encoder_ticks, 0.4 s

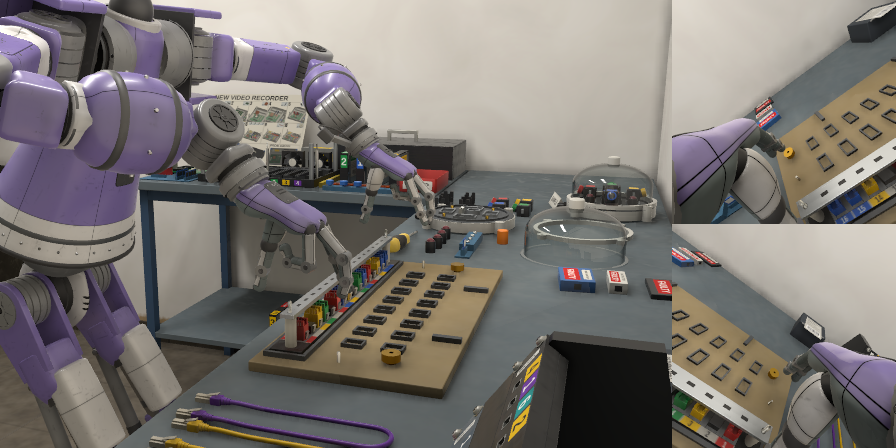R joints 93 70 -92 131 33 -64 75, 451 -225 108, 6 0 -100, 100 -1 6, 96, tips 15 -12 123, 24 106 124, 6 105 125, -10 40 66. L joints 105 69 -105 130 34 -61 78, 454 225 107, 6 0 -100, -100 1 -6, 96, tips 15 12 123, 24 -104 125, 6 -106 126, -10 -40 66. Torso joints 470. Base. Camera 797 -1075 384, -32 92 -21, 94 33 0
3106,2845,1003,3533,2426,1315,2904,96,15,-12,123,24,106,124,6,105,125,-10,40,66,3242,2835,851,3524,2430,1350,2939,96,15,12,123,24,-104,125,6,-106,126,-10,-40,66,470,0,0,2048

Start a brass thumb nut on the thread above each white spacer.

3109,2849,1003,3526,2436,1335,2879,81,15,3,124,24,96,125,6,95,125,-10,40,66,3242,2835,851,3523,2431,1351,2939,85,15,2,124,24,-94,125,6,-96,125,-10,-40,66,470,0,0,2048
